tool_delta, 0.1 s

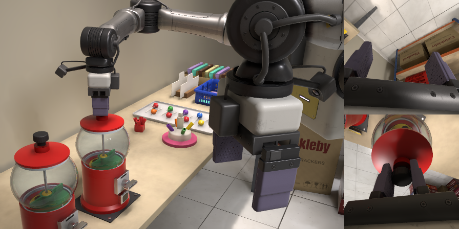R -173 360 913, -1 100 0, -9 0 100, 30. L 96 223 378, 0 100 0, 30 0 -95, 94. Base. Camera 649, 1 38 93, 100 -4 0

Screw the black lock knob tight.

R498501501500499563515 L501500500 B500500500
